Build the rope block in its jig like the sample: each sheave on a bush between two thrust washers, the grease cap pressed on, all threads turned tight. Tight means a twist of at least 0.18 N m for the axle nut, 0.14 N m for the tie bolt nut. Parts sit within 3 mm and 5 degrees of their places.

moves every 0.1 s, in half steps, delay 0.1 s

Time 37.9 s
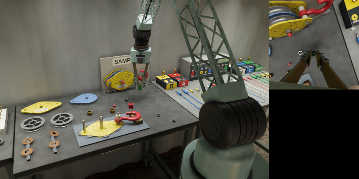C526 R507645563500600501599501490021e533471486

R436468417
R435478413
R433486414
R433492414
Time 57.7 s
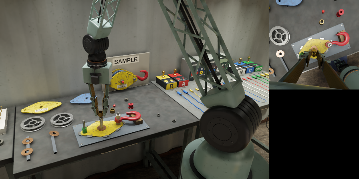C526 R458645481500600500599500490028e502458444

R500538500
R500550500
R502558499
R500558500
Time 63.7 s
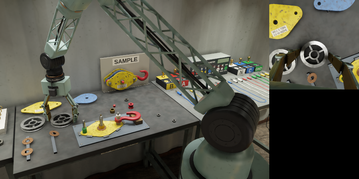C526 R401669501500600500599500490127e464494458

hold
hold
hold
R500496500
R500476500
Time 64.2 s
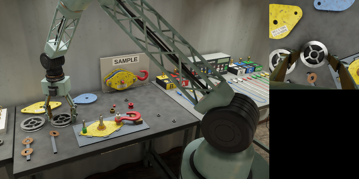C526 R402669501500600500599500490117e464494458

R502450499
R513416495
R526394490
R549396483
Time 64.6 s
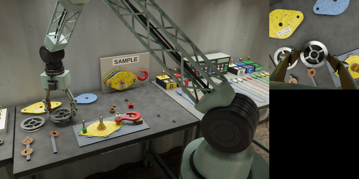C526 R404655500499600500599501490117e471484453

R572412475
R591442470
R602458463
R606478464
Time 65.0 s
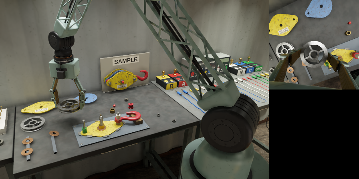C526 R424642493498600501599503490117e486469447

R608488463
R608494463
R607496461
R602498465
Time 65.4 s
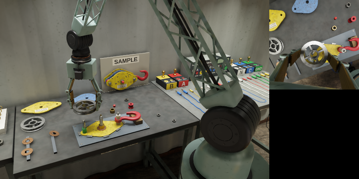C526 R446641486498600501599502490117e498460443

R591502470
R564504478
R537508486
R515506494
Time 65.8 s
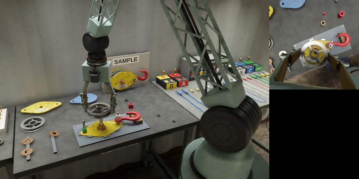C526 R458642482498600500599502489117e504456442

hold
hold
hold
hold
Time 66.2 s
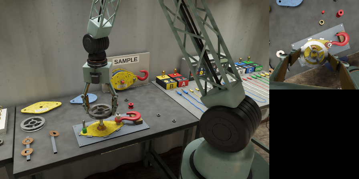C526 R458643482500600500599500490117e503457443

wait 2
R500504500
R500514500
R500522500
R500522500
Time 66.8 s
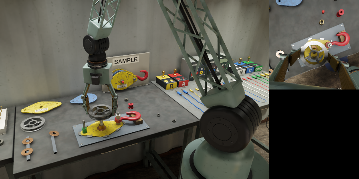C526 R458646482500600500599500490117e501458444

R500526500
R500530500
R500542500
R502546499
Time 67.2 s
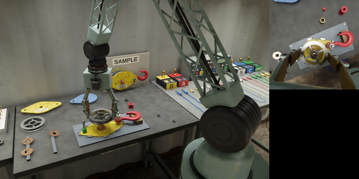C526 R458653482500600500599500490117e497463448

R500540500
R500528500
R499522498
R500524500
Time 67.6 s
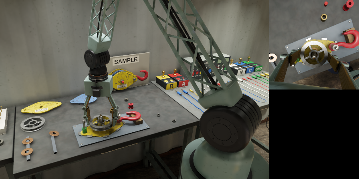C526 R458662482500600500599500490117e492468453

R500518500
R502510499
hold
R500498500
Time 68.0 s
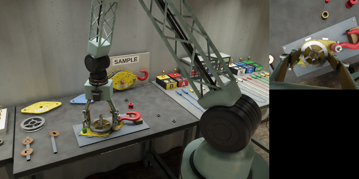C526 R458665482500600500599500490117e490470454

hold
hold
hold
R500500500500500500514
hold
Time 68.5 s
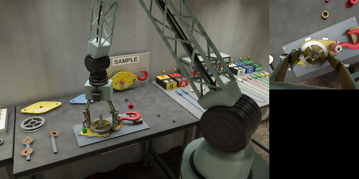C526 R458665482500600500599500490117e490470454

R500498500
R500494500
R500474500
R500452500
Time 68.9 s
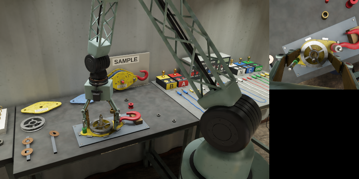C526 R458663482500600500599500490132e491469453

R499422498
R492408497
R468416489
R438438483
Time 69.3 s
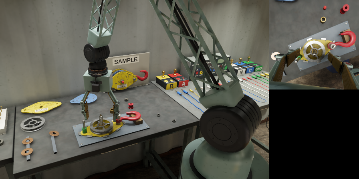C526 R457648481499600501599501490132e500459443

R409468475
R396486469
R388502465
R388508465
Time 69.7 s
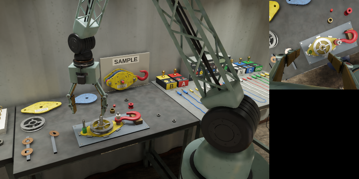C526 R439642476501600500599499489132e491461437

R388510465
R387512466
R388512465
R387512466
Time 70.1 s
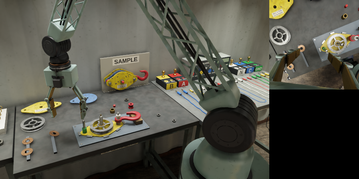C526 R416643469502600500599498489132e478468432

R387514466
R388520465
R391528467
R394536468
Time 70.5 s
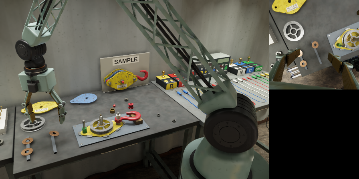C526 R393646462502600500599498490132e464478429

R408548471
R425558477
R455554487
R479540495
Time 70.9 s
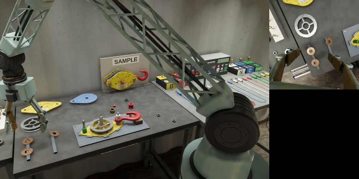C526 R375656456502600500599498490132e452490427

R496520500
hold
hold
hold
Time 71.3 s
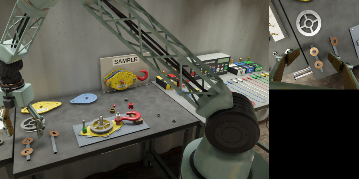C526 R374659456500600500599500490132e451491427

hold
hold
hold
R500502500500500500460
R500502500500500500460
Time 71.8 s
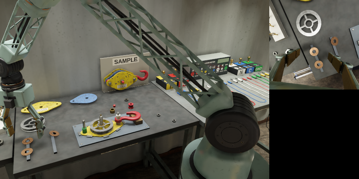C526 R374660456500600500599500490131e452491427

R500500500500500500460
R500500500500500500460
R500500500500500500460
R500500500500500500470
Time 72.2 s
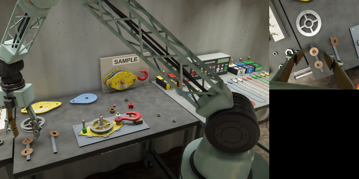C526 R374660456500600500599500490077e451491427

hold
hold
R500510500
R500524500
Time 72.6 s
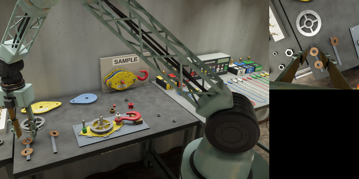C526 R374661456500600500599500490062e451491427

R500532500
R500528500
R500518500
hold
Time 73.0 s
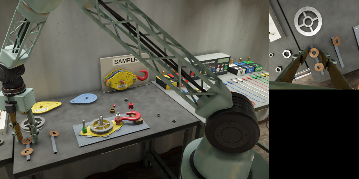C526 R374666456500600500599500490062e449494428

hold
hold
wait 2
R500500500500500500472
hold
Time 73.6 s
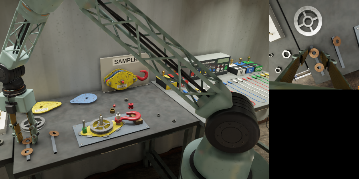C526 R374666456500600500599500490062e449494428

hold
hold
hold
hold
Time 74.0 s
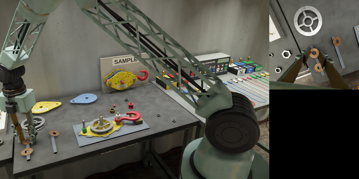C526 R374666456500600500599500490045e449494428

R502486499
R503466501
R515438505
R534418511
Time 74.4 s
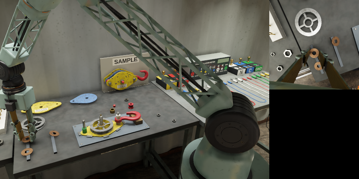C526 R376657456499600500599501490045e452490427

R558414517
R579426523
R594446528
R602462532
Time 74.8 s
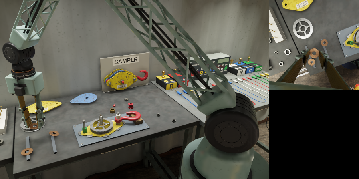C526 R393643461498600500599502490045e467475428

R606476532
R609486533
R611492533
R612498535
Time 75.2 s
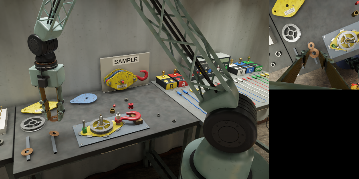C526 R415640468498600500599502490045e481465432

R612502535
R612502535
R611500533
R611500533
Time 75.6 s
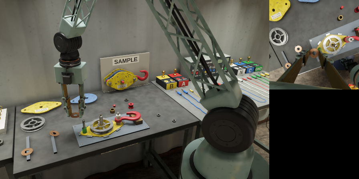C526 R435640474498600500599502490045e494459436

R606502532
R598504531
R578508524
R551512515
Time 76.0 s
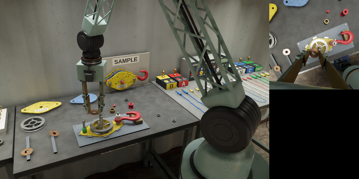C526 R456641481498600499599502490045e504455441

R526512507
R510508503
hold
hold
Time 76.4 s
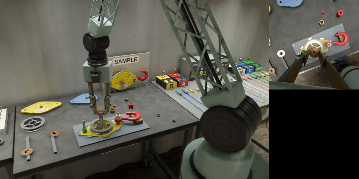C526 R458642481500600500599500490045e504456442

hold
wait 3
R500510500
R500520500
R500528500
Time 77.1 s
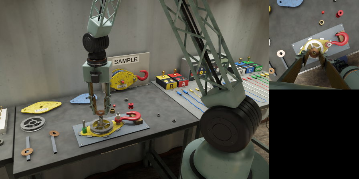C526 R458643481500600500599500490045e503457443

R500528500
R500534500
R500538500
R500544500
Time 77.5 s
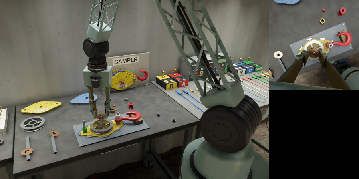C526 R458650481500600500599500490045e498461447

R500542500
R500532500
R500518500
R500508500
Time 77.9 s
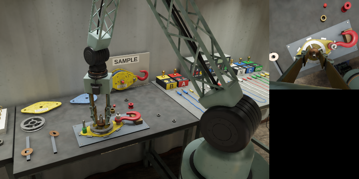C526 R458658481500600500599500490045e494465450

hold
hold
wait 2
R500498500500500500540
R500498500500500500540
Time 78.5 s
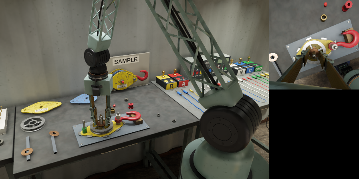C526 R458658481500600500599500490045e494465450

R500496500500500500540
R498494501500500500540
R500476500500500500540
R498454501500500500540
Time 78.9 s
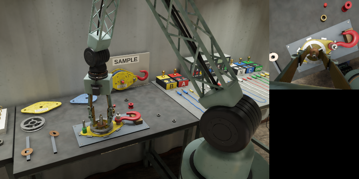C526 R458656482500600500599500490082e495464449

R497432510500500500540
R490426523500502500540
R478442553500510500540
R464462580500516500537
